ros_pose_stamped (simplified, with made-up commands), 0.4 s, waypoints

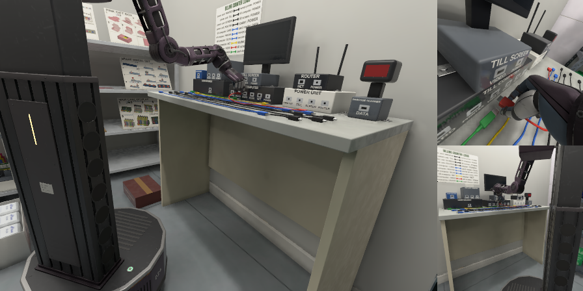R 431 -471 890, 33 -12 -94, -37 -93 -1, 4, tips 13 30 106, 12 55 106, 6 37 53, -9 36 47, -18 35 43. Base. Camera -562 -605 939, 93 20 -31, 23 -97 6
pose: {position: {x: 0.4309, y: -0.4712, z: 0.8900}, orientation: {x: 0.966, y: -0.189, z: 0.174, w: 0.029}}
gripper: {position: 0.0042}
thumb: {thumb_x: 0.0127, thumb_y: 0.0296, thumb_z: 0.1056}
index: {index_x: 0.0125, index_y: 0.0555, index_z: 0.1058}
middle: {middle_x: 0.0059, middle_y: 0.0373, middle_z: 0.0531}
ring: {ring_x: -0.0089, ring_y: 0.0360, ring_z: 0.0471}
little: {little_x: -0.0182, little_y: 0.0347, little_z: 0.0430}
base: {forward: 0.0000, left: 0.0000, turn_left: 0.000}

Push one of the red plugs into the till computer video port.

pose: {position: {x: 0.4310, y: -0.4709, z: 0.8900}, orientation: {x: 0.968, y: -0.183, z: 0.172, w: 0.025}}
gripper: {position: 0.0000}
thumb: {thumb_x: 0.0137, thumb_y: 0.0408, thumb_z: 0.1024}
index: {index_x: 0.0141, index_y: 0.0443, index_z: 0.1029}
middle: {middle_x: 0.0058, middle_y: 0.0373, middle_z: 0.0532}
ring: {ring_x: -0.0091, ring_y: 0.0362, ring_z: 0.0468}
little: {little_x: -0.0179, little_y: 0.0347, little_z: 0.0430}
base: {forward: -0.0001, left: 0.0000, turn_left: 0.000}
